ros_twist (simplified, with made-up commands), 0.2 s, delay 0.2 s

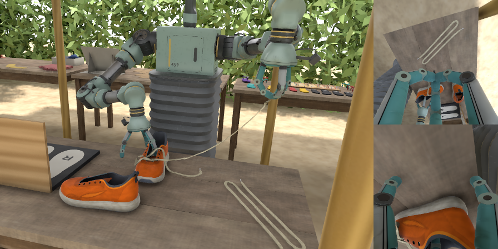R 390 -97 26, 7 15 -99, -56 82 9, 142, tips 0 -82 146, 71 41 146, -71 41 146. L 620 375 348, 0 -1 -100, 96 28 -1, 0, tips 0 6 134, 7 -5 135, -6 -4 135. Base. Camera 1478 313 535, -93 -19 -32, -22 97 5

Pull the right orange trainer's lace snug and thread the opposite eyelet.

right_twist: {linear: {x: 0.000, y: 0.000, z: 0.000}, angular: {x: 0.00, y: 0.00, z: 0.00}}
right_gripper: {position: 0.142}
right_thumb: {thumb_x: 0.000, thumb_y: 0.000, thumb_z: 0.000}
right_index: {index_x: 0.000, index_y: 0.000, index_z: 0.000}
right_middle: {middle_x: 0.000, middle_y: 0.000, middle_z: 0.000}
left_twist: {linear: {x: 0.000, y: 0.000, z: 0.000}, angular: {x: 0.00, y: 0.00, z: 0.00}}
left_gripper: {position: 0.000}
left_thumb: {thumb_x: 0.000, thumb_y: 0.000, thumb_z: 0.000}
left_index: {index_x: 0.000, index_y: 0.000, index_z: 0.000}
left_middle: {middle_x: 0.000, middle_y: 0.000, middle_z: 0.000}
cmd_vel: {linear: {x: 0.000, y: 0.000}, angular: {z: 0.00}}
